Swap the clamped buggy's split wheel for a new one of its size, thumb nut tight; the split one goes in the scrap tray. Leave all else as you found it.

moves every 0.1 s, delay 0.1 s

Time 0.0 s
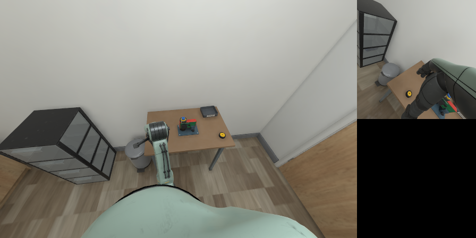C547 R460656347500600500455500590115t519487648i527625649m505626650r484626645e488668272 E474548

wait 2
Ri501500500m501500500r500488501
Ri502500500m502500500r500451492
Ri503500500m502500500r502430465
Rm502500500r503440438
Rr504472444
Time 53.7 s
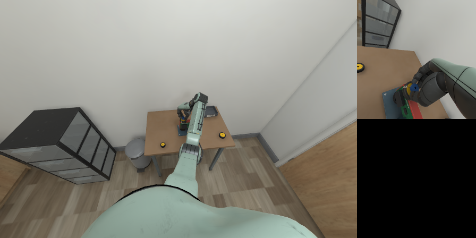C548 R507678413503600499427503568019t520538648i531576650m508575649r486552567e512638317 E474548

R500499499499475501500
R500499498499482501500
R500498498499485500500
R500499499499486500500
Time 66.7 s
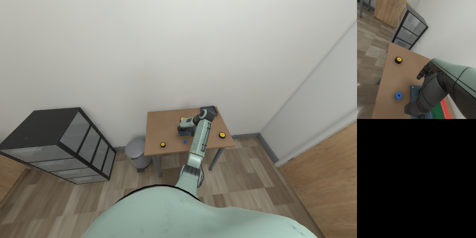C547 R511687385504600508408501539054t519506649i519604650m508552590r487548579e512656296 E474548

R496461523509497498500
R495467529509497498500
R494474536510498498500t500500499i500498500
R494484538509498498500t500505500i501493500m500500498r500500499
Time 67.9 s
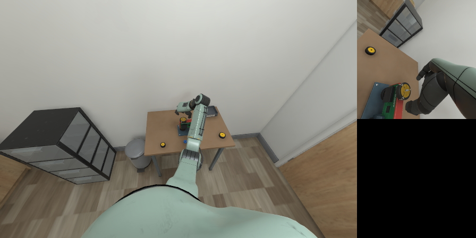C547 R507671413508594532406497533048t520510649i519602650m508553590r487548580e512644311 E474548

hold
R499500499 B501500498
R499501499 B501500497
R499501499 B501500496
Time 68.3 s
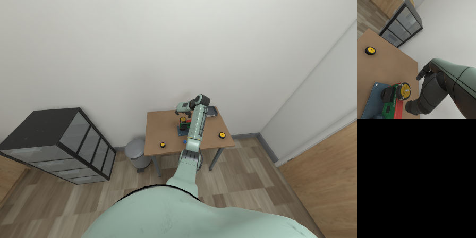C547 R506671413508594532406497533048t520510649i519602650m508553590r487548580e512645311 E474548

R497500499500499500500 B502500495
R496499498 B502500494
R495500498500499500500 B502500494
R494500498500499500500 B503500493
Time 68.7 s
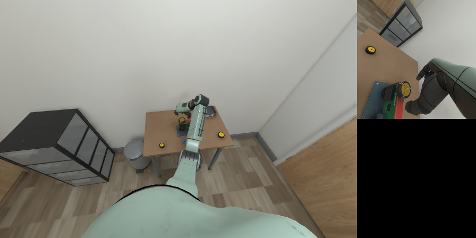C548 R505671412508594532405497532048t519510649i519602650m508553590r487548580e511645310 E474548

R493499497500499500500 B503500492
R493500497500499500500 B503500491
R492500497500498500500 B504500490
R490500497500498500500 B504500489
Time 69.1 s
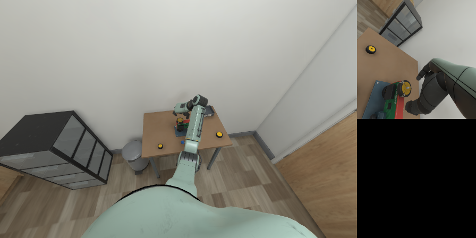C547 R502671411508594533405497530048t519510649i519602650m508553590r487548580e510646309 E474548

R489500497500498500500 B504500488
R488500496500498500500 B504500488
R487500495500498500500 B505500487
R486500494500497500500 B505500486
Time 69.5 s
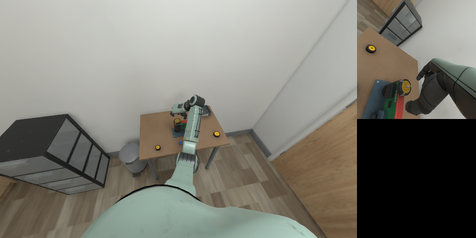C547 R497671409507594533404497527048t519510649i519602650m508553590r487548580e508647309 E474548

R486500495500497500500 B505500485
R485500495500497500500 B505500485
R484500494500497500500 B506500484
R483500493500497500500 B506500483
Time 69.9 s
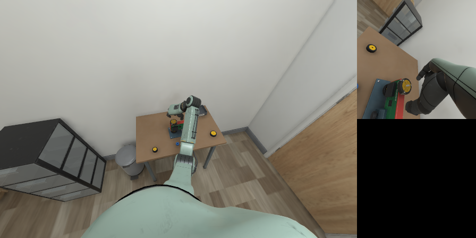C547 R490671407506594534403498523048t519510649i519602650m508553590r487548580e505649307 E474548

R483501493500497501500 B506500482
R483500492500497501500 B507500482
R481499491500496500500 B507500481
R480500491499496500500 B507500481
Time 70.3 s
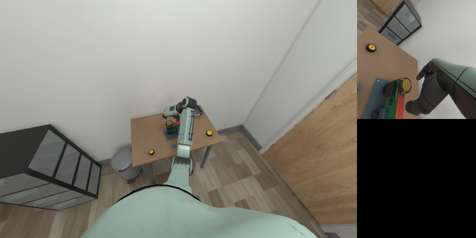C547 R482671403503594534402497518048t519510649i519602650m508553590r487548580e502651305 E474548

R480501491499496500500 B507500480
R479500490500496500500 B507500480
R480500490500496500500 B508500479
R479500489500496500500 B508500478
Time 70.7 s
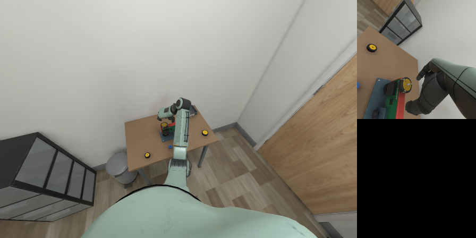C548 R475671399502594534401498513048t519510649i519602650m508553590r487548580e499653304 E474548

R479500489500496501500 B508500478
R478500488500496501500 B508500478
R477500487500495500500 B508500477
R478500486499495500500 B508500477
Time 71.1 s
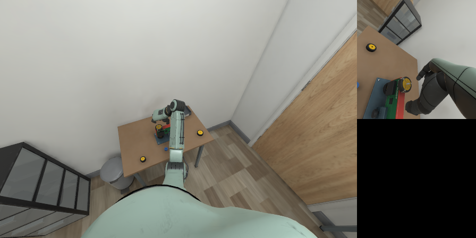C547 R464671393499594534400497506048t519510649i519602650m508553590r487548580e494655300 E474548

R478500486499496500500 B508500477
R477500486500496500500 B509500476
R477500485500495500500 B509500476
R477500484500495501500 B509500476
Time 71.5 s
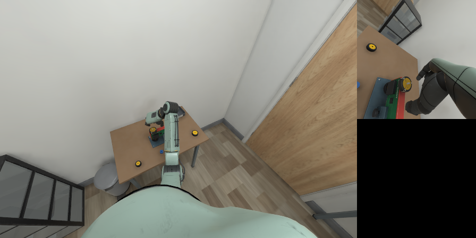C547 R455671388498594534400498500048t519510649i519602650m508553590r487548580e491657298 E474548

R478500483500495501500 B509500475
R478500483500495500500 B509500475
R478501483499495500500 B509500475
R477500482499495500500 B509500475
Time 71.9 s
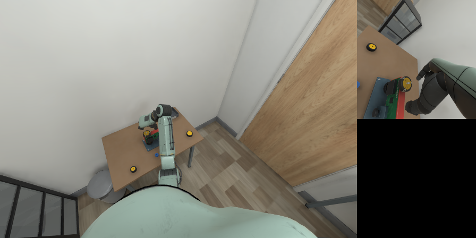C547 R445671380495594534400497493048t519510649i519602650m508553590r487548580e487659294 E474548

R477500481500495500500 B509500475
R478500481500495500500 B509500475
R478500480499495501500 B509500475
R479500480500495501500 B509500475
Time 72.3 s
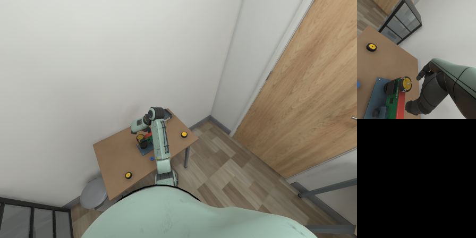C547 R434671371492594533401498484048t519510649i519602650m508553590r487548580e483660290 E474548

R480500480500495500500 B509500475
R479500480500495500500 B509500475
R480500479499494500500 B509500476
R481500479499494500500 B508500476
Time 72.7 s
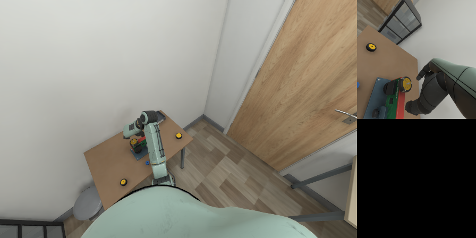C547 R424671361490594532403498477048t519510649i519602650m508553590r487548580e481662286 E474548

R481500479500495500500 B508500476
R482500478500496501500 B509500476
R482500478500495501500 B509500476
R482500479499495500500 B509500476
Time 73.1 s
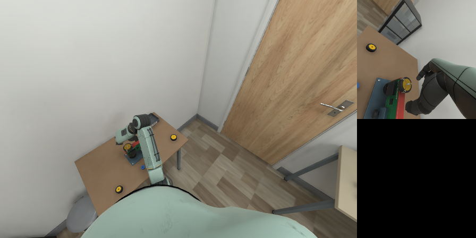C547 R417671353488594532405497470048t519510649i519602650m508553590r487548580e478663282 E474548

R483500478499495500500 B508500477
R484500478500495500500 B508500477
R485500478500495500500 B508500478
R485500478500495501500 B508500478
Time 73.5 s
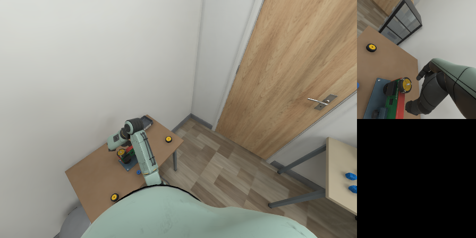C548 R410671343486594531407498463048t519510649i519602650m508553590r487548580e476665278 E474548

R485500479499496501500 B508500479
R486500479499496500500 B508500479
R487500478500495500500 B507500480
R488500479500496500500 B507500480
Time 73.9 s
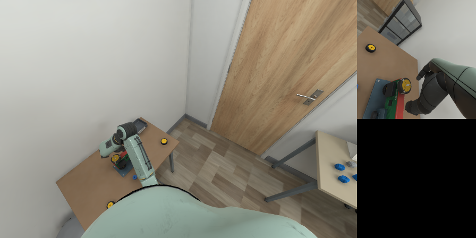C547 R403671333483594529410497457048t519510649i519602650m508553590r487548580e475666275 E474548

R489500479500496500500 B507500481
R489500480500496500500 B507500481
R489500481499496500500 B507500482
R490500481499496501500 B506500483
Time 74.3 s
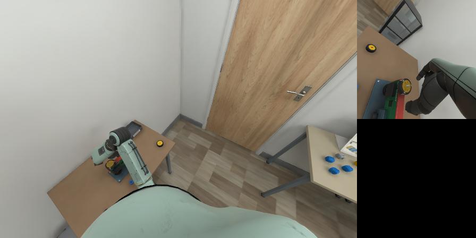C547 R397671323482594528413498451048t519510649i519602650m508553590r487548580e473667270 E474548

R491500482500496501500 B506500483
R492500482500496500500 B506500484
R491500482500497500500 B506500485
R492500484500497500500 B505500486
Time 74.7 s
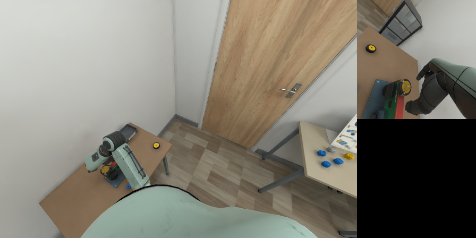C547 R393671314480594527416498446048t519510649i519602650m508553590r487548580e473667268 E474548

R493500484499497500500 B505500486
R494500484499497500500 B505500487
R494500485500497500500 B504500488
R494500486500497500500 B504500489
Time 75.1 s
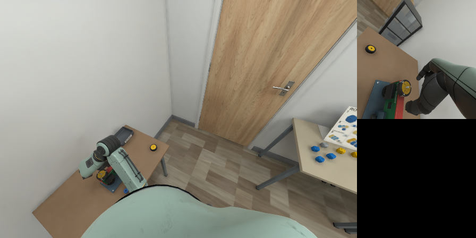C547 R390671307479594526419498442048t519510649i519602650m508553590r487548580e472668265 E474548

R495500487500497500500 B504500489
R495500488 B504500490
R495500489499498501500 B503500491
R496499490499498501500 B503500492
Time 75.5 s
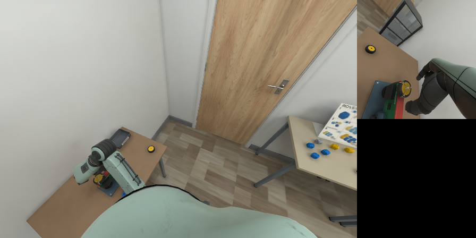C547 R388671301478594525421498439048t519510649i519602650m508553590r487548580e472668263 E474548

R497499491500498500500 B503500493
R497500491500498500500 B502500494
R497500492500498500500 B502500495
R497500493 B502500496
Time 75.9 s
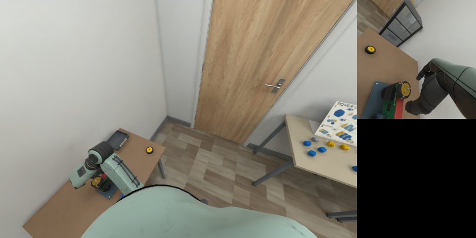C548 R386671297477594524423497437048t519510649i519602650m508553590r487548580e472668262 E474548

R498500495500499500500 B501500497
R499500496 B501500497
R499500497500499500500
R499500498
